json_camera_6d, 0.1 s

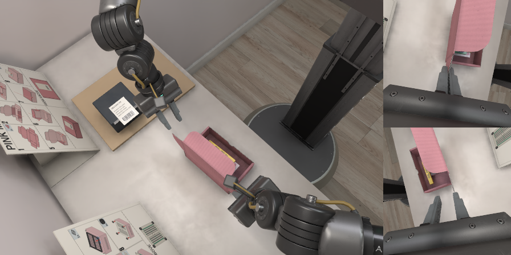R -53 -18 765, 34 64 69, -77 61 -19, 27. L 121 172 719, -21 7 97, 72 -66 21, 1. Base. Camera 864, -7 -40 -91
{"right": {"position": [-0.053, -0.018, 0.765], "rotation": [0.535, 0.466, -0.704, -0.773, 0.606, -0.186], "gripper": 0.027}, "left": {"position": [0.121, 0.172, 0.719], "rotation": [-0.658, -0.749, -0.084, 0.724, -0.659, 0.206], "gripper": 0.001}, "base": [0.000, 0.000, 0.000]}

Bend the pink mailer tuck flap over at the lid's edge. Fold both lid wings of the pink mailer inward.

{"right": {"position": [-0.056, 0.004, 0.776], "rotation": [0.578, 0.433, -0.691, -0.729, 0.655, -0.199], "gripper": 0.025}, "left": {"position": [0.121, 0.172, 0.719], "rotation": [-0.657, -0.749, -0.085, 0.724, -0.659, 0.206], "gripper": 0.003}, "base": [0.000, 0.000, 0.000]}
